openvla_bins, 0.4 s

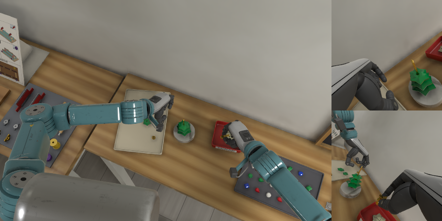R 197 83 1082, -25 16 95, -19 -98 11, 0, tips 16 37 124, 16 54 125, 6 45 62. L 6 10 1187, 25 46 85, -44 84 -32, 15, tips 17 -26 107, 17 -68 108, 6 -44 74. Base. Camera 2038, -7 -44 -89

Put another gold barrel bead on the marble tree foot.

128 128 128 128 128 128 2 128 128 128 128 128 128 128 128 128 103 99 175 121 131 131 32 128 127 128 128 129 128 128 128 128 128 128 128
